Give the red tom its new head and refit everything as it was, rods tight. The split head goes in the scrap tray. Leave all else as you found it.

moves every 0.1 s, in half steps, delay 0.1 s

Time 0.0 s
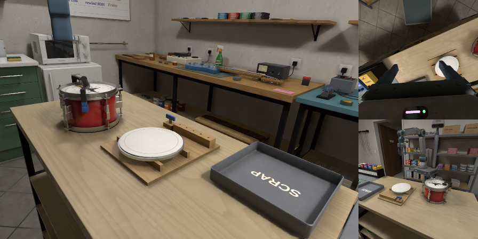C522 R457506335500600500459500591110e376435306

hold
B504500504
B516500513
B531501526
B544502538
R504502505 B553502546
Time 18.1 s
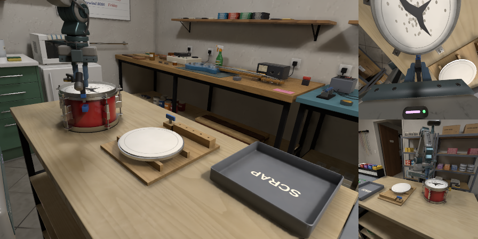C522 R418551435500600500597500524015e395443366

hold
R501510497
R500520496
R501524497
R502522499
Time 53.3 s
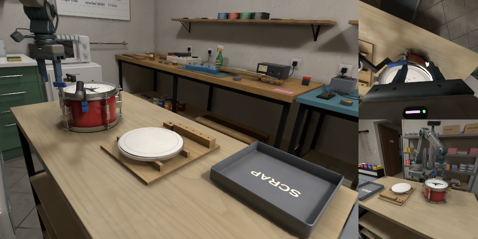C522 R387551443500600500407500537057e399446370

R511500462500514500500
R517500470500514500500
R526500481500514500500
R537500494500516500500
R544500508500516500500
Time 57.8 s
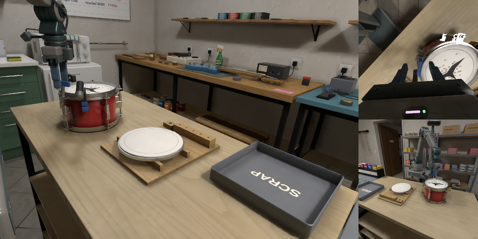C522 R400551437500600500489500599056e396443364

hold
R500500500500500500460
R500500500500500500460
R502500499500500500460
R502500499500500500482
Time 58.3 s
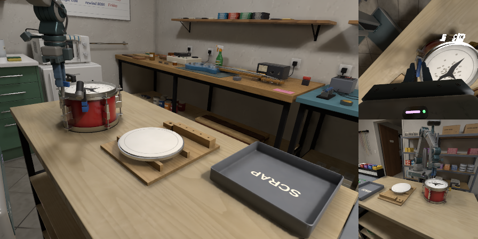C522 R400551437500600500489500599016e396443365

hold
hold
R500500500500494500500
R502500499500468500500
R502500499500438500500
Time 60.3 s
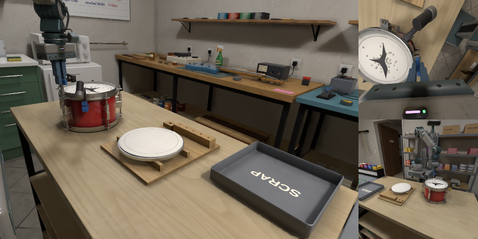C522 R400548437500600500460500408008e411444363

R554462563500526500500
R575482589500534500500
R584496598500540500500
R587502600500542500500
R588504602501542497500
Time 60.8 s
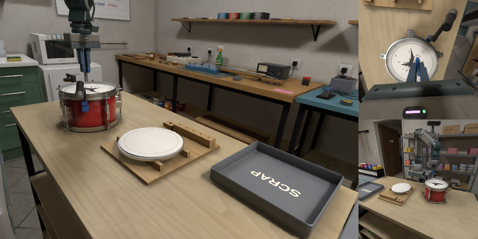C522 R417541457499600499436499423008e416450373

R584504598501540497500
R575504589502536499500
R558502568502528499500
R538502544502518499500
R517500523502508499500
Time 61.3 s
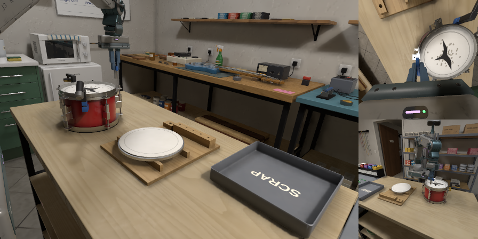C522 R436542480500600500416500446008e423471393

hold
hold
hold
R502516499500502500500
R502534499500504500500
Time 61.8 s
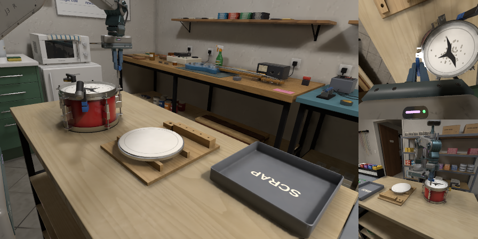C522 R437542482500600500414500448008e423474396

R501538497
R502532499
R499526498
R500520500
R500510500
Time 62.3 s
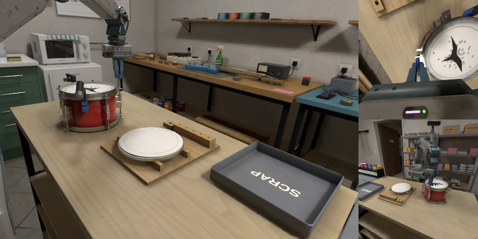C522 R438551482500600500414500450008e424476396

hold
hold
R500500500500474500500
R500500500500448500500
R500498500500428500500
R499498498500418500500
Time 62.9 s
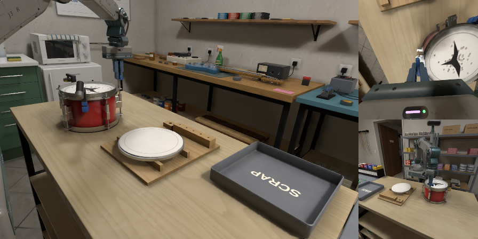C522 R438552482500600500424500435008e425476396

R499500498499422498500
R499500498499436498500
R500500500497464499500
R500500500498488501500
hold
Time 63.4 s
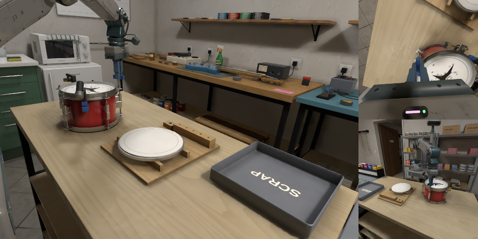C522 R438552482500600500474500404008e428477396

hold
R499500498500500500540
R499500498500500500540
R499500498500500500540
R500498500500500500518
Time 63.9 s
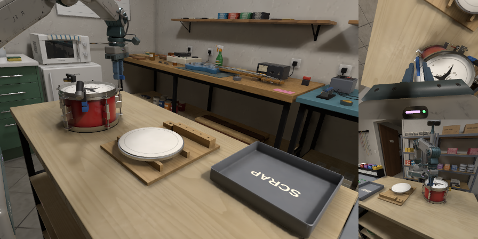C522 R437552482500600500475500403038e428477396

hold
R502500499
R499500498
R483496488
R467492478500502500500
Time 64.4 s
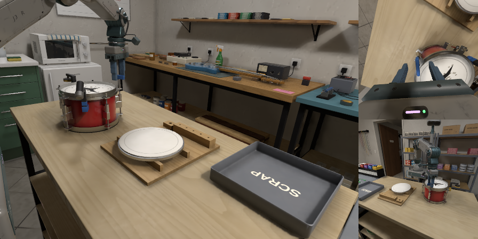C522 R437552481500600500475500403056e428477396

R465492472500504500500
R470498474501508502500
R480500472501512502500
R492500464500514500500
R507498463500514500500
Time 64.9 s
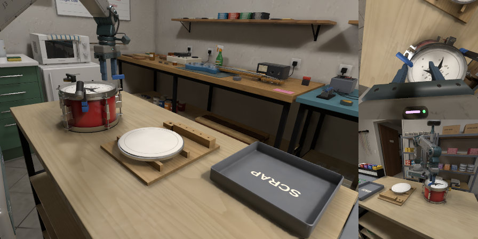C522 R430551474500600501468500405056e426469390

R519498471498514501500
R533500486498514501500
R541498503500514500500
R535498514500516500500
R525500519500516500500
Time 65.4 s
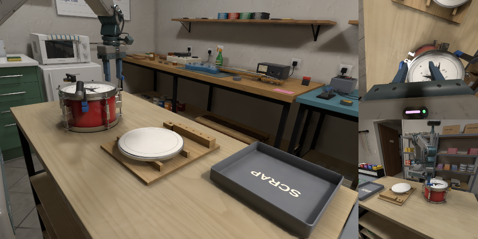C522 R437550470500600500456500410056e428465386

R510502531500514500500
R498500538500514500500
R481500540500514500500
R469500532499514498500
R459500517500514500500
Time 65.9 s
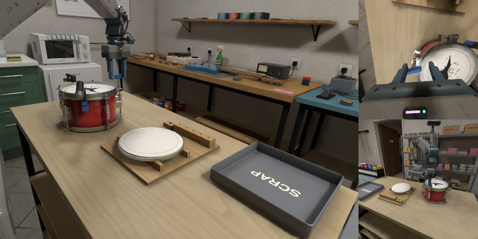C522 R436551479499600500444500417056e427473393

R456500501502514499500
R461498487502516499500
R468498480500516500500
R483500473500514500500
R497500466500514500500
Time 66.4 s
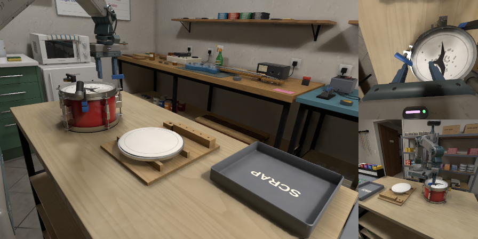C522 R427551477500600500432500426056e421470393

R515498466500514500500
R530498475500514500500
R537500489498516501500
R537498503498516501500
R532500516500514500500
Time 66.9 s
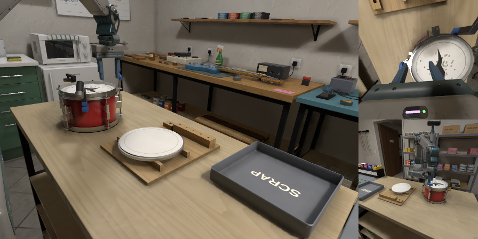C522 R432550472500600500423500436056e423465388

R524500527500514500500
R511500537500514500500
R495500542500514500500
R476500538502516499500
R458500529502514499500
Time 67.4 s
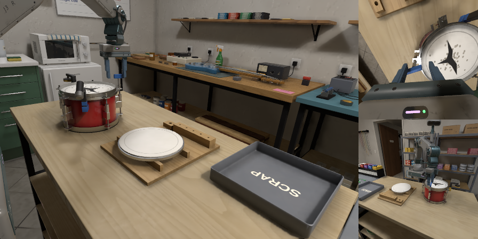C522 R435550480500600500415500448056e424473394

R457500516500514500500
R464500504500514500500
R473498489500514500500
R475498474500514500500
R486498467500514500500
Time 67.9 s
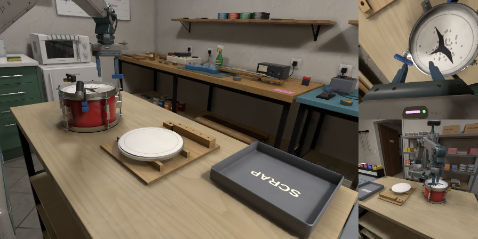C522 R426550481500600500409500460056e418473397

R503498465501516502500
R521498470501516502500
R534500479500514500500
R539500493500514500500
R536500505500514500500
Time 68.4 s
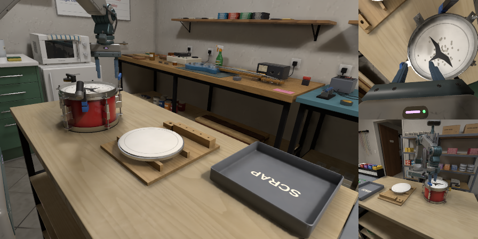C522 R429550474500600500404500473056e419466391

R532500520500516500500
R522500534500516500500
R505500544499514498500
R490500544499514498500
R480500532500510500500
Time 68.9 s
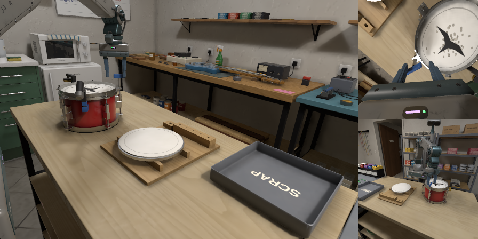C522 R435550482500600500401500487056e420473396

R483500515500506500500
R511502490
R539506475
R536504478
hold
